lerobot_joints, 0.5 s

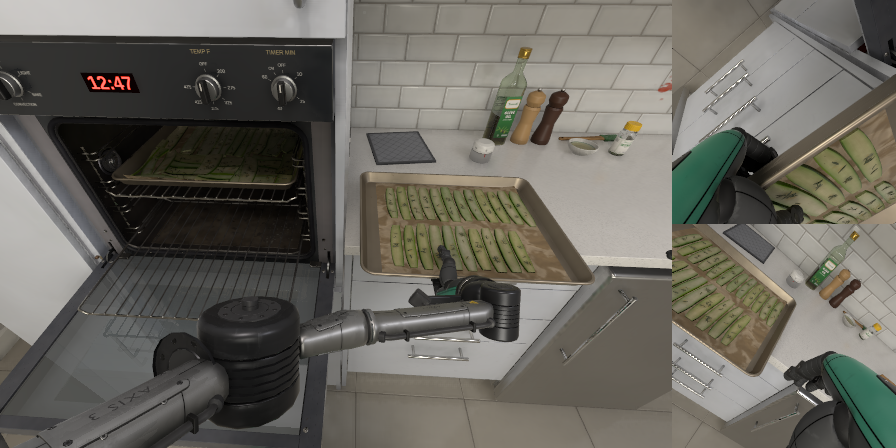R joints 64 114 -67 121 90 -45 12, 372 -463 1100, 0 0 -100, 100 0 0, 96, tips 15 -12 123, 21 104 125, 4 106 125, -13 107 122, -28 104 102. L joints 56 -19 -89 51 1 -72 -91, 543 -183 946, 100 2 -1, 1 -1 100, 13, tips 15 -29 124, 21 -57 125, 3 -57 126, -13 -57 123, -28 -57 109. Torso joints 362. Camera 99 4 1427, 74 5 -67, 6 -100 0
{"right_j1.pos": 63.6, "right_j2.pos": 114.1, "right_j3.pos": -67.3, "right_j4.pos": 121.4, "right_j5.pos": 90.3, "right_j6.pos": -45.1, "right_j7.pos": 12.4, "right_grip.pos": 100, "right_thumb_x.pos": 15.0, "right_thumb_y.pos": -12.3, "right_thumb_z.pos": 123.0, "right_index_x.pos": 20.9, "right_index_y.pos": 104.1, "right_index_z.pos": 124.8, "right_middle_x.pos": 4.0, "right_middle_y.pos": 106.2, "right_middle_z.pos": 125.2, "right_ring_x.pos": -12.5, "right_ring_y.pos": 107.0, "right_ring_z.pos": 121.5, "right_little_x.pos": -28.1, "right_little_y.pos": 104.4, "right_little_z.pos": 102.2, "left_j1.pos": 55.6, "left_j2.pos": -19.4, "left_j3.pos": -88.7, "left_j4.pos": 50.9, "left_j5.pos": 1.3, "left_j6.pos": -71.7, "left_j7.pos": -91.3, "left_grip.pos": 13, "left_thumb_x.pos": 15.5, "left_thumb_y.pos": -29.4, "left_thumb_z.pos": 124.1, "left_index_x.pos": 21.1, "left_index_y.pos": -57.3, "left_index_z.pos": 125.0, "left_middle_x.pos": 3.3, "left_middle_y.pos": -57.4, "left_middle_z.pos": 126.1, "left_ring_x.pos": -13.3, "left_ring_y.pos": -57.4, "left_ring_z.pos": 123.2, "left_little_x.pos": -28.1, "left_little_y.pos": -57.2, "left_little_z.pos": 109.5, "t1.pos": 362.2}

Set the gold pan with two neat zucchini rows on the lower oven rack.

{"right_j1.pos": 63.6, "right_j2.pos": 114.4, "right_j3.pos": -67.4, "right_j4.pos": 121.6, "right_j5.pos": 90.3, "right_j6.pos": -44.9, "right_j7.pos": 12.4, "right_grip.pos": 100, "right_thumb_x.pos": 14.9, "right_thumb_y.pos": -12.0, "right_thumb_z.pos": 123.1, "right_index_x.pos": 21.0, "right_index_y.pos": 105.1, "right_index_z.pos": 124.4, "right_middle_x.pos": 4.0, "right_middle_y.pos": 106.3, "right_middle_z.pos": 125.1, "right_ring_x.pos": -12.6, "right_ring_y.pos": 106.7, "right_ring_z.pos": 121.6, "right_little_x.pos": -28.2, "right_little_y.pos": 104.3, "right_little_z.pos": 102.2, "left_j1.pos": 56.2, "left_j2.pos": -17.3, "left_j3.pos": -90.1, "left_j4.pos": 56.6, "left_j5.pos": -3.1, "left_j6.pos": -74.3, "left_j7.pos": -87.5, "left_grip.pos": 0, "left_thumb_x.pos": 15.7, "left_thumb_y.pos": -32.8, "left_thumb_z.pos": 123.7, "left_index_x.pos": 20.4, "left_index_y.pos": -46.4, "left_index_z.pos": 120.8, "left_middle_x.pos": 4.8, "left_middle_y.pos": -46.5, "left_middle_z.pos": 121.0, "left_ring_x.pos": -12.0, "left_ring_y.pos": -48.9, "left_ring_z.pos": 119.9, "left_little_x.pos": -25.7, "left_little_y.pos": -51.2, "left_little_z.pos": 108.2, "t1.pos": 362.4}
